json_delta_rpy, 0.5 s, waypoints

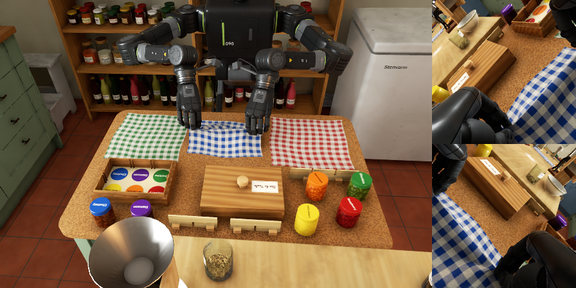R 616 -115 924, 1 1 -100, 97 25 1, 0, tips 13 51 120, 21 54 125, 4 57 124, -13 52 122, -28 53 109. L 627 72 920, -1 0 -100, -96 28 1, 0, tips 16 -47 122, 19 -59 126, 3 -54 124, -12 -50 122, -27 -52 109. Base. Camera 1469 63 1590, -75 -10 -66, -10 99 -3

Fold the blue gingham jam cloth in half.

{"right": {"position": {"x": 15.2, "y": 0.5, "z": 39.6}, "rotation": {"roll": -0.3, "pitch": 0.5, "yaw": 0.2}, "thumb": {"thumb_x": 5.1, "thumb_y": 17.9, "thumb_z": -10.0}, "index": {"index_x": -1.5, "index_y": -15.2, "index_z": -6.9}, "middle": {"middle_x": 0.3, "middle_y": -5.7, "middle_z": -2.3}, "ring": {"ring_x": 0.0, "ring_y": 0.4, "ring_z": 0.0}, "little": {"little_x": 0.1, "little_y": 0.0, "little_z": 0.0}}, "left": {"position": {"x": 9.8, "y": 1.5, "z": 35.9}, "rotation": {"roll": -0.1, "pitch": 0.5, "yaw": 0.7}, "thumb": {"thumb_x": 3.2, "thumb_y": -21.5, "thumb_z": -11.8}, "index": {"index_x": 0.5, "index_y": 19.8, "index_z": -8.1}, "middle": {"middle_x": 0.5, "middle_y": 5.7, "middle_z": -2.8}, "ring": {"ring_x": 0.0, "ring_y": -0.7, "ring_z": 0.0}, "little": {"little_x": 0.1, "little_y": 0.0, "little_z": 0.0}}, "base": {"forward": -0.1, "left": 0.0, "turn_left": 0.0}}
